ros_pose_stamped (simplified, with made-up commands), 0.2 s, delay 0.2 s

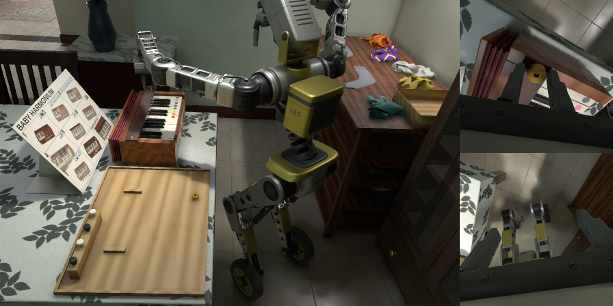R 370 -162 334, 0 0 -100, 0 -100 0, 110. L 586 309 141, 0 0 -100, -36 -93 0, 33. Base. Camera -696 882 824, 61 -51 -60, -60 -80 6
right_pose: {position: {x: 0.3697, y: -0.1624, z: 0.3340}, orientation: {x: -1.000, y: 0.000, z: 0.000, w: 0.000}}
right_gripper: {position: 0.1100}
left_pose: {position: {x: 0.5862, y: 0.3086, z: 0.1406}, orientation: {x: 0.983, y: -0.185, z: 0.001, w: 0.001}}
left_gripper: {position: 0.0328}
base: {forward: 0.0000, left: 0.0000, turn_left: 0.000}

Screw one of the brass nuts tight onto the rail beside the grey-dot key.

left_pose: {position: {x: 0.5862, y: 0.3088, z: 0.1407}, orientation: {x: 0.965, y: 0.261, z: 0.001, w: 0.001}}
